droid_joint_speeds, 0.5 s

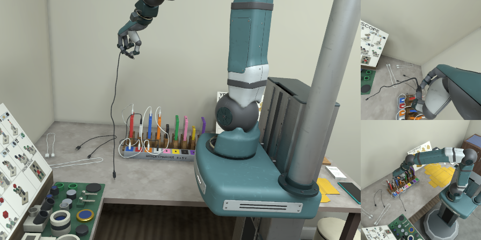R joints 49 -3 110 39 -10, 379 -346 509, -11 -4 -99, 76 -65 -6, 4, tips 19 33 107, 18 59 109, 7 46 62. Torso joints 767. Base. Camera 283 740 707, -9 -93 -37, -99 6 10

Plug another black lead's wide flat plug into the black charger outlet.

[-0.01, 0.01, -0.01, 0.00, 0.00, 1.00, 0.000, 0.000, 0.000, 0.000, 0.000, 0.000, 0.000, 0.000, 0.000, 0.000, -0.180, 0.000, 0.003]
